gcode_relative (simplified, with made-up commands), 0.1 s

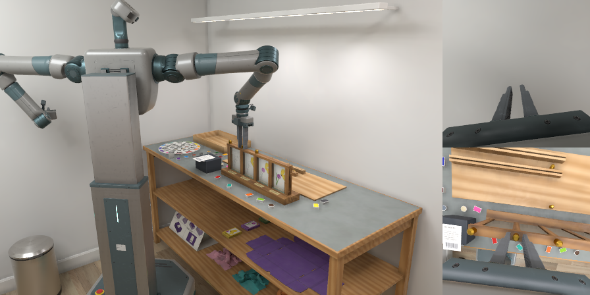R 263 -536 195, 0 -1 -100, -72 -69 1, 32. L 361 652 359, 87 50 4, 50 -87 -1, 22. Base. Camera -1622 -722 774, 94 15 -30, 15 -99 -2

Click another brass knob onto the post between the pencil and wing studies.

T1 G91 G1 X1.2 Y-2.4 Z7.9 A0.0 B0.0 C0.0 S32.5
T2 G91 G1 X0.1 Y-0.3 Z0.1
